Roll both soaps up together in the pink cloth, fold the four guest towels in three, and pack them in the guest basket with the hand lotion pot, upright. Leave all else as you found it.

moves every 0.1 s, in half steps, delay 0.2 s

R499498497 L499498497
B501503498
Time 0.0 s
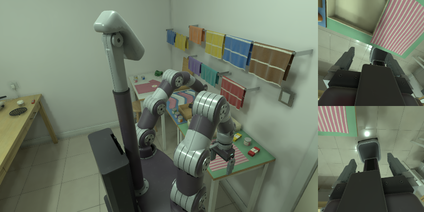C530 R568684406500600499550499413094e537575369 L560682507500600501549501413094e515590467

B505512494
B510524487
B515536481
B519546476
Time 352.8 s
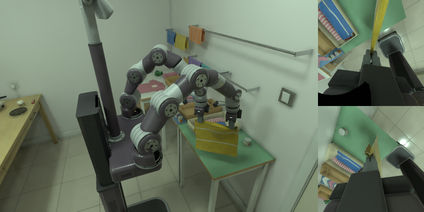C530 R595664456514598512459516410002e534571422 L555662474507599516459517410008e499561475

R510492511504484495500 L502494490504484500500
R508496508502490496500 L501496494503490499500
R502496505
L496498498500498500500
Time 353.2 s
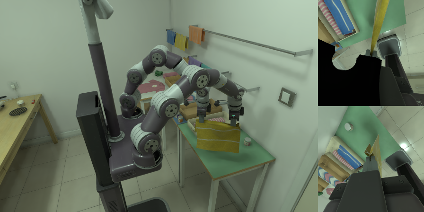C530 R598662458514597517473520406002e535572421 L556660471505598520473521406008e500562472

hold
hold
R500500500
hold
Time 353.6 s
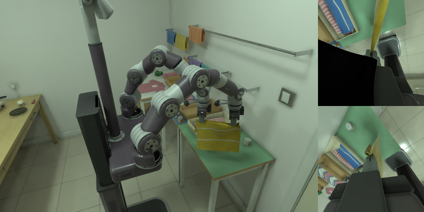C530 R598661459515597517473520406002e535572421 L556660471505598520474521406008e500562472

hold
B504500507
B510501519
B518502534
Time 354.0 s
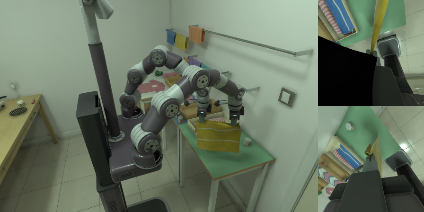C530 R598662459514597517473520406002e535572422 L556660471505598520474521406008e500562472

B526503548
R502502505500498500500 B532504559
B536505567
R499498502 B539506572
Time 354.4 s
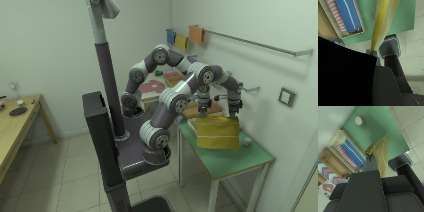C530 R603662483512597519487521403002e546572438 L560660489502598521487521403008e504562483

B541506575
B539506573
B536506567
B532505559
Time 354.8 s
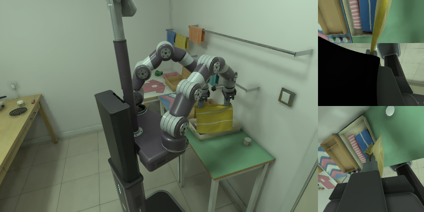C530 R605662518508597521505521402002e556572458 L561660515498598521505521402008e507562496

B527503550
B519502537
B511502521
hold
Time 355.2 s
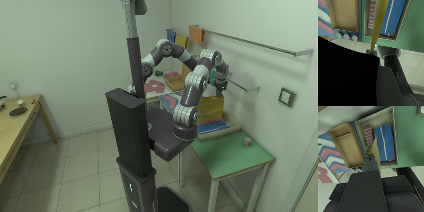C530 R600662548504597522522521405002e562571482 L558660538495598520521520404008e507561511

hold
hold
hold
hold
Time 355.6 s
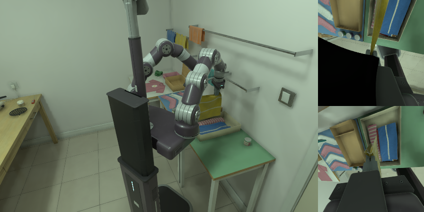C530 R599661551504597522524521405002e563571487 L557660541495598520524521405008e506561514

hold
hold
hold
hold
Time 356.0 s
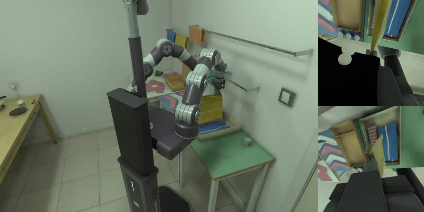C530 R599662552504597522524521405002e563572488 L557660541494598520524521405008e507562514

hold
hold
R498498499
hold
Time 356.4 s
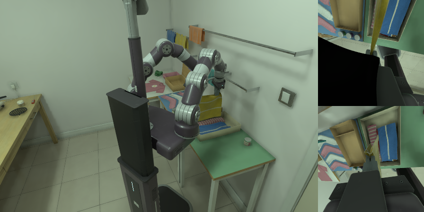C530 R599662551504597522524521405002e563572488 L557660541494598520524521405008e507562514

hold
hold
hold
hold
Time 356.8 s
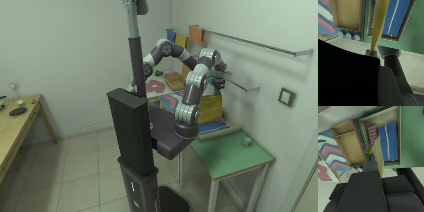C530 R599661551504597522524521405002e563572487 L557660541494598520524521405008e507562514

hold
hold
hold
hold
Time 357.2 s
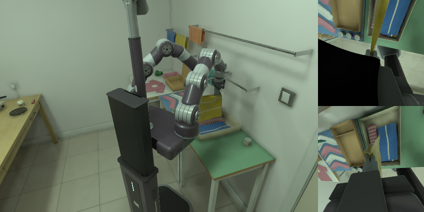C530 R599662551504597522524521405002e563572487 L557660541494598520524521405008e507562514

hold
L498498499
hold
hold
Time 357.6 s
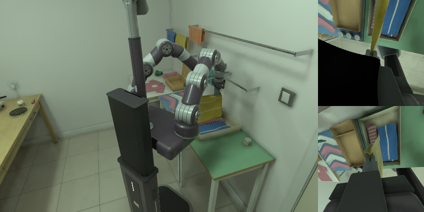C530 R599662551504597522524521405002e563572487 L557660541494598520524521405008e507562514

hold
hold
hold
hold
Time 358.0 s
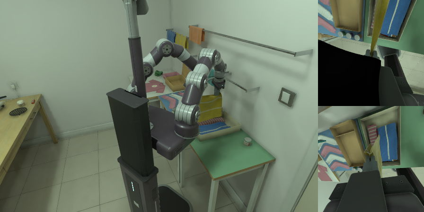C530 R599662551504597522524521405002e563572487 L557660541494598520524521405008e507562514

hold
hold
hold
hold
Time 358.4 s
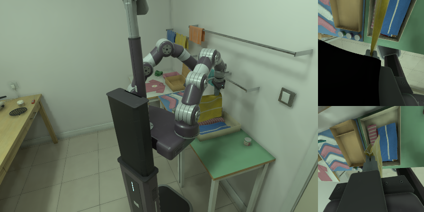C530 R599662551504597522524521405002e563572487 L557660541494598520524521405008e507562514

R501498503 L501500503
R505500509 L504500506
R510502513 L508502512
R512504516501500498500 L512504516
R513504519 L512506518501498498500
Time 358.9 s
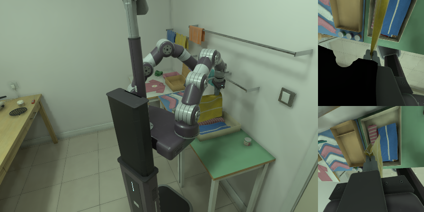C530 R600661552504597522524521405002e563572488 L558660542494598520524521405008e507562515

R512508518 L512508518
R510510517501498498500 L509510515
R509514515 L508514512
R506518511 L507518510
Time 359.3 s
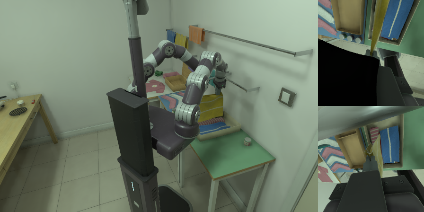C530 R603663557504597522524521405002e566578492 L561662546495598520525521405008e511565517

R505520509 L504520506500498500500
R502522505501498498500 L503520503
R500522504 L501522503
R501522503 L499522502
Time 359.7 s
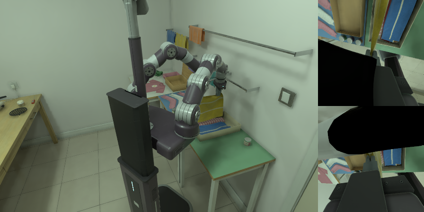C530 R605667559504597522525521405002e567581494 L563665548495598520525521405008e513568519

R501522498498500499500 L498522499498500499500
R501522492 L500522491
R502518486499500497500 L502518486498500499500
R504514480499500497500 L503514479496500498500
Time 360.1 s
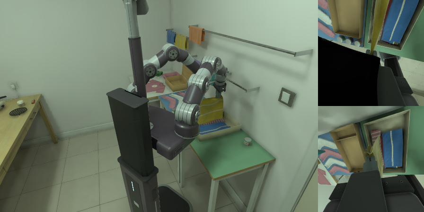C530 R605672560505597522526520405002e568584495 L563671548495598519526520405008e515570520

R505510478496500498500 L503512477
R505512478 L503512477498500499500
R505514478496500498500 L505514478498500499500
R507512479 L505512478496500498500
